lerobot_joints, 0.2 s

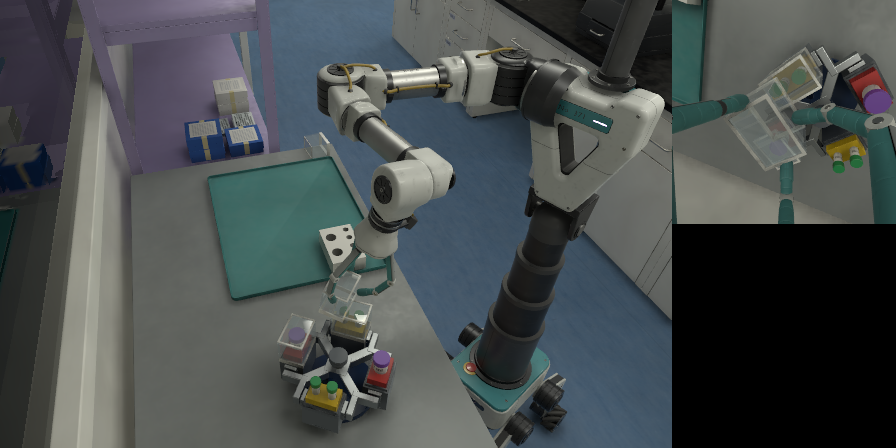R joints 90 36 -90 115 80 -102 23, 555 -142 260, 12 -22 -97, 59 80 -11, 62, tips 0 -47 199, 14 8 195, -42 28 200. Torso joints 442. Base. Camera 1047 353 1054, -50 -56 -66, -75 66 1
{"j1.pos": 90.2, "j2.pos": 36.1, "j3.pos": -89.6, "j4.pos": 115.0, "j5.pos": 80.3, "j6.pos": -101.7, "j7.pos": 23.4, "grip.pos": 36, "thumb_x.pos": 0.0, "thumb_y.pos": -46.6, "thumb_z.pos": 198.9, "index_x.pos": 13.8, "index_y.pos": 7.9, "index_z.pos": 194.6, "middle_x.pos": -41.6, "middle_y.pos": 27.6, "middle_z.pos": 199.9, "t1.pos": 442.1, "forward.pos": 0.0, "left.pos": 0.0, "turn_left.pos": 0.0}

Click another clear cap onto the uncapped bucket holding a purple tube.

{"j1.pos": 91.0, "j2.pos": 26.2, "j3.pos": -92.0, "j4.pos": 110.4, "j5.pos": 80.3, "j6.pos": -101.7, "j7.pos": 26.3, "grip.pos": 27, "thumb_x.pos": 0.0, "thumb_y.pos": -22.7, "thumb_z.pos": 195.0, "index_x.pos": 13.2, "index_y.pos": 7.4, "index_z.pos": 193.9, "middle_x.pos": -19.2, "middle_y.pos": -3.5, "middle_z.pos": 193.5, "t1.pos": 448.5, "forward.pos": 0.0, "left.pos": 0.1, "turn_left.pos": 0.0}
